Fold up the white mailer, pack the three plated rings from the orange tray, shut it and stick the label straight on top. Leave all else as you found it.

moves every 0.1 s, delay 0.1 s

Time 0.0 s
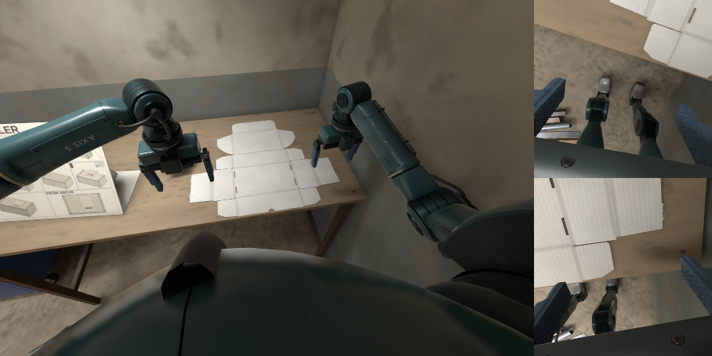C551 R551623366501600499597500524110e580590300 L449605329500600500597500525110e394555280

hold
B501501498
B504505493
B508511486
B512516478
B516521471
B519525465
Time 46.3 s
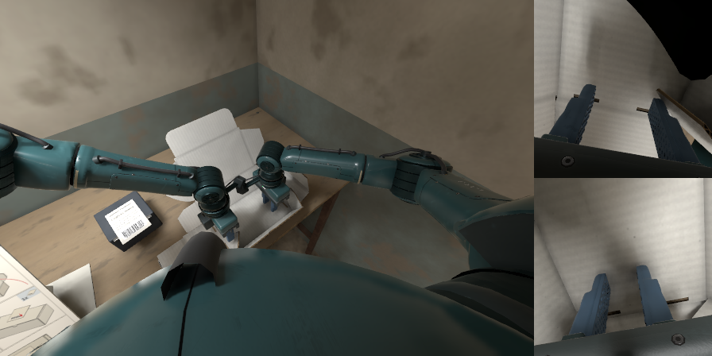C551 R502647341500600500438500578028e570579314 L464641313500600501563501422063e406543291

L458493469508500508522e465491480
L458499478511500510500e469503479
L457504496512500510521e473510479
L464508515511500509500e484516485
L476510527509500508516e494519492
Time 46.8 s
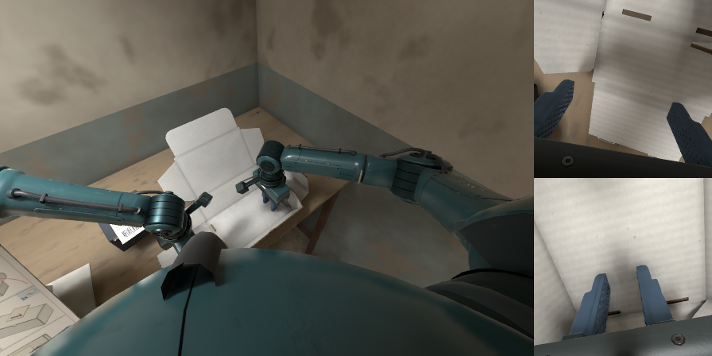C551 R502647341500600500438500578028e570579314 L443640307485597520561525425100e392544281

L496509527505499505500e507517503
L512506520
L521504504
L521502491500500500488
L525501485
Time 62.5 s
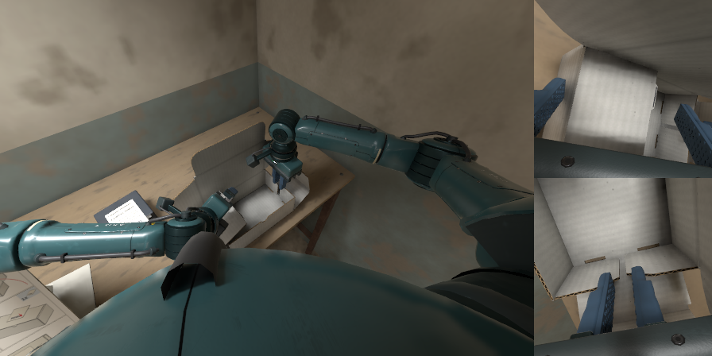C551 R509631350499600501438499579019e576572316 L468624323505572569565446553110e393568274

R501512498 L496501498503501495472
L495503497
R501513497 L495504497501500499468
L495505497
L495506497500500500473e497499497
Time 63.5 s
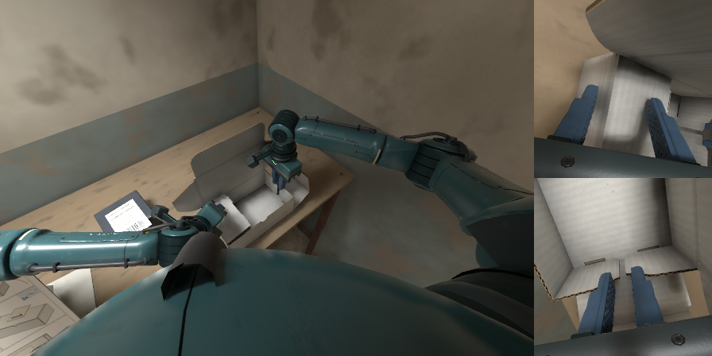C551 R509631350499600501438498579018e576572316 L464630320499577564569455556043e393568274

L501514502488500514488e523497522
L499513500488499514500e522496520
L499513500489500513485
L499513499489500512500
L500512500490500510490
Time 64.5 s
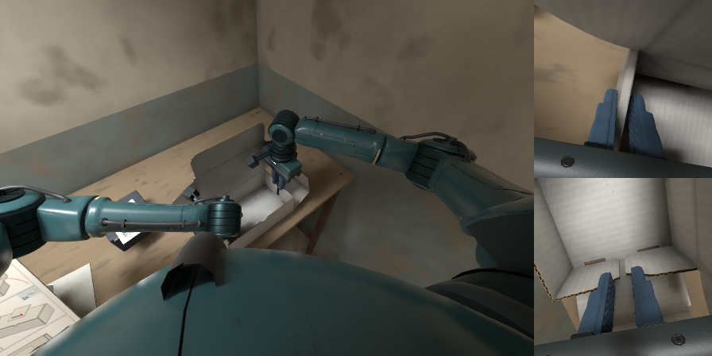C551 R509631350499600501438498578018e576572316 L461637319468586540577499563013e408568285

L499514500
L499516500499500500492
L499518500e502504499
L500521501
L499525500
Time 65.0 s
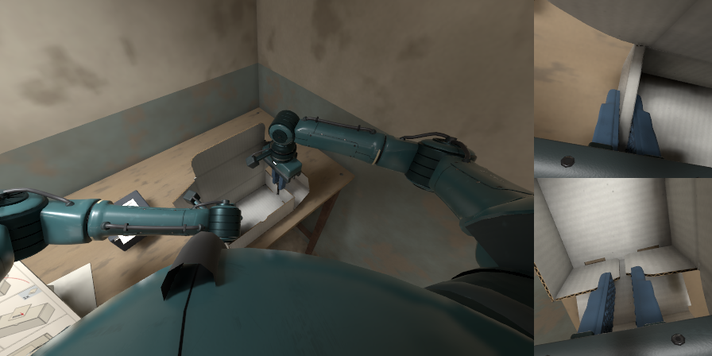C551 R509631351499600502438498578018e576573317 L461640319468585541578499563009e409569286

L498526500498500499497
L497525499
L497522499498500498508
L496522498
L495520499
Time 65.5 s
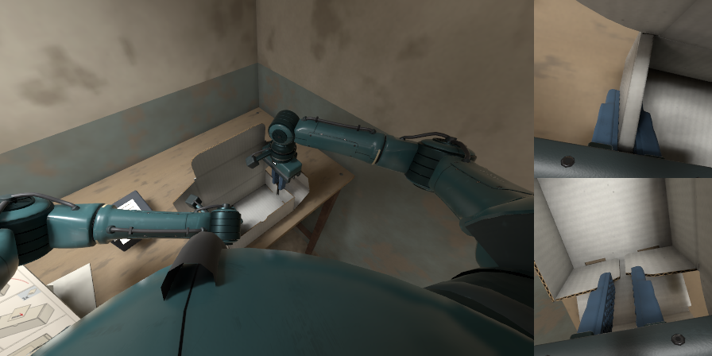C551 R508631350499600501438498578018e576572317 L461645318470587539578499563009e408571284

L494520499
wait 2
L493519499
hold
L492519499
L492520499
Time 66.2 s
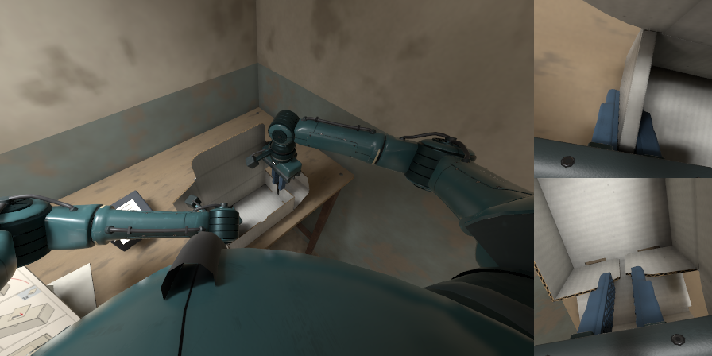C551 R508631350499600501438498578018e576572317 L461645318471588537578499563009e408571284

hold
L491521498
L491520499503500504500
hold
hold
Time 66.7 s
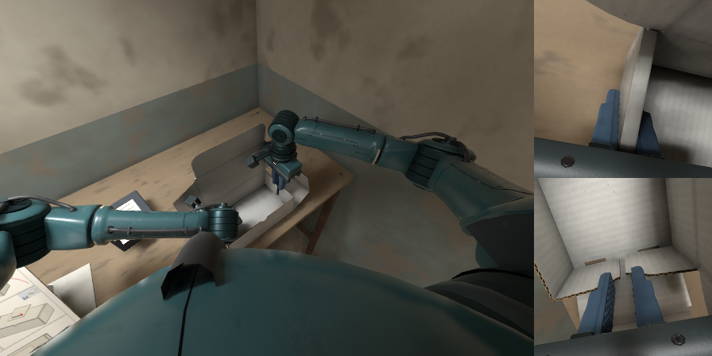C551 R508631350499600501438498578018e576572317 L461646318472588537578499563009e408571284

R501499498498500499514 L491519499503500504515
R500484498498502499536 L491518498
R500467499499511499500e503485507 L490518498501500507500
R500456502499522500539e503483507 L489518497500500510500
R501461504498530500500 L489518498499500511500
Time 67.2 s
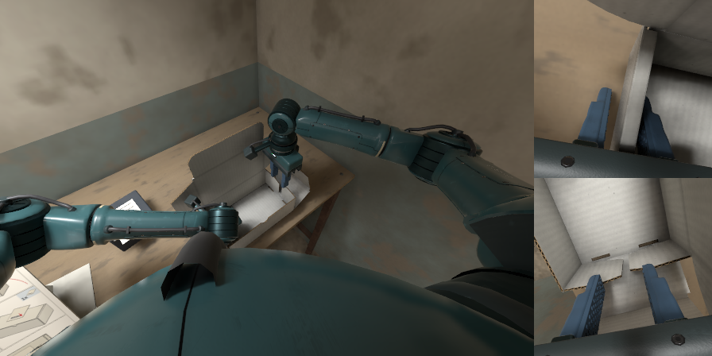C551 R509619349500600500451500587048e577568318 L461645317469589535578503562024e408571284

R502471506498533501531 L490518498498500510500
R503483507497533503500 L491518498
R503490508496534505521 L491517499502500507500
R503497509495534506500
R502500509495533506511 L492515500
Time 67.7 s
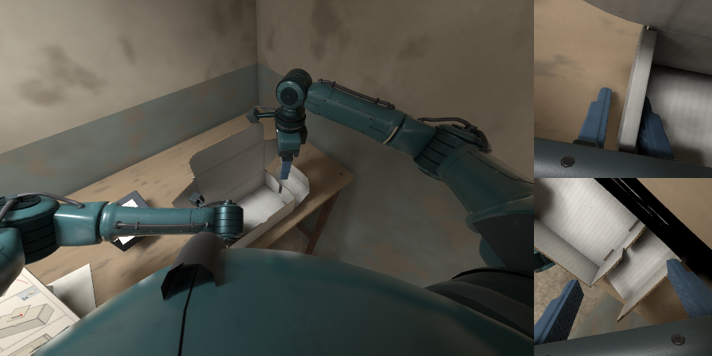C551 R510610352492600497509504600087e579567318 L460646316465588531578509562024e410571285

R502501510495533507500 L493514500
R503501510495533507509
R503501510495533507500 L493514500
R503503510495532507506
R503515511496530510500
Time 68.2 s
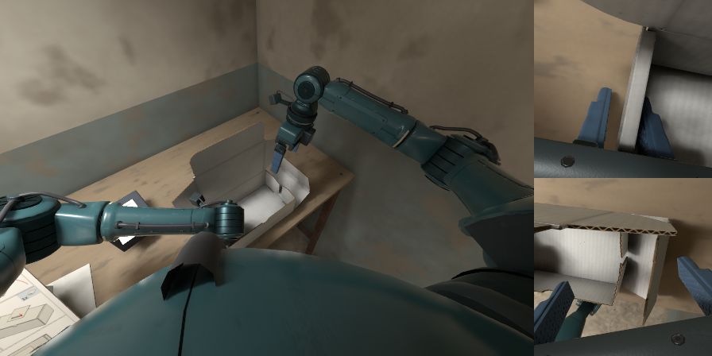C551 R512610356478597498562516577110e583571314 L460645316464588532578509562024e411571285

R503529512497526514500
R500545507498516515500e516520479
R495553502500508513500 Le506504501
R490549496502503510500
R489537494502501506500
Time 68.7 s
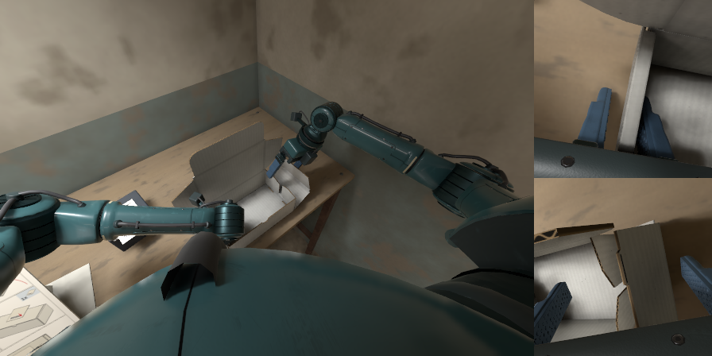C551 R511630358456590504574533558110e589580304 L460645316464588532578509562024e411570285

R492521496 L493514500502499504500
hold
hold
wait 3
R499502502
R499502503
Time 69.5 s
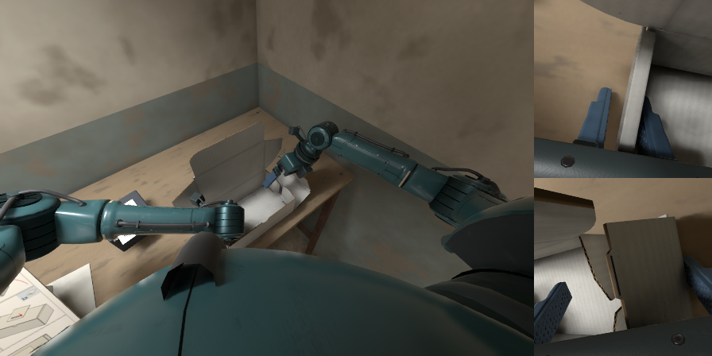C551 R509635357455589505574534558110e588583303 L460645317464588532578509562024e411570285

hold
hold
hold
R492497497502501502500
R486492493504502504500
R483489489505502505500
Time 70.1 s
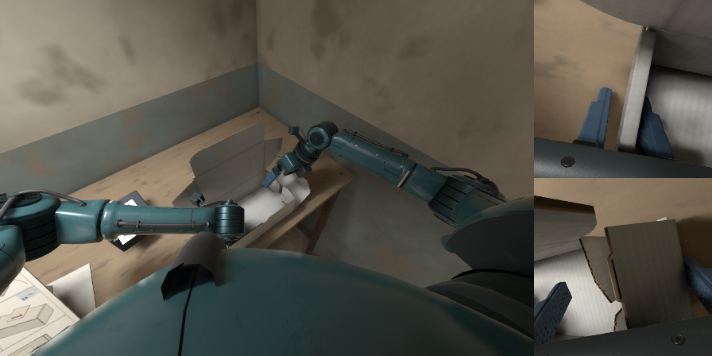C551 R508634357453588508574534558110e588583302 L460645316464588532578509562024e411570285

R484488490505502505500
R486487492503503506500
R487487494502503508500
R488488495500502509500
R489489496498502510500
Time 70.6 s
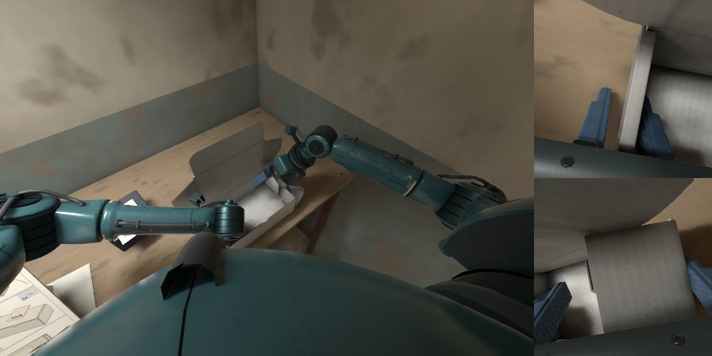C551 R500627352445582516573538557110e591585299 L460645316464588532578509562024e411570285

R490491496494501511500
R492493496491501512486
R497496499492500510500
R501500502494500507473
R503502503496500504500 L494514500
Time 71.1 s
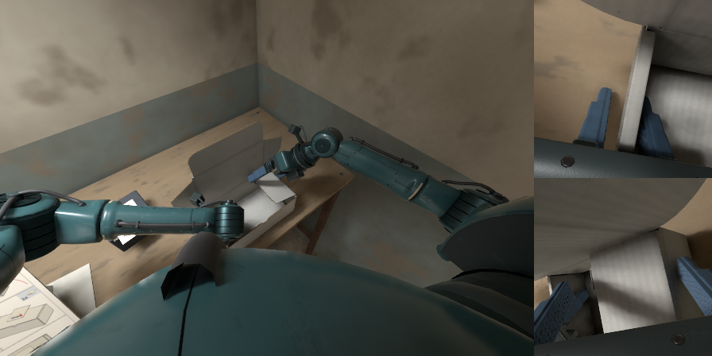C551 R498623351431572509565556551095e592586296 L460645316464588532578509562024e410570285

R502504503498500502477
R502506502
R502507502499499501480
R502509502501499498500
R501510501503499495490
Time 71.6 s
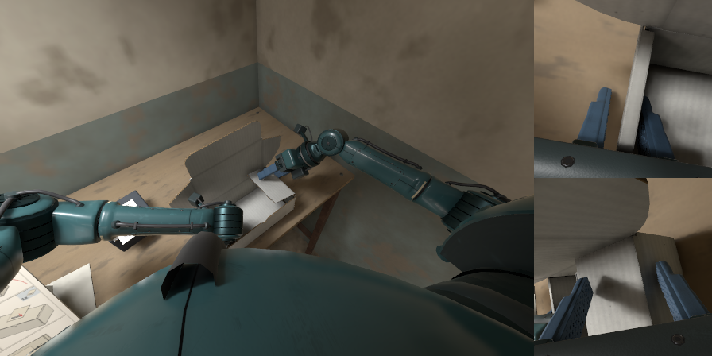C551 R501625353429570509564558551056e593586296 L460645316465588532578509562024e410570285

R499513500506499491500
R497515498509500487492
R497515498511500485500
R497515497510499485488
R498516499509499486500
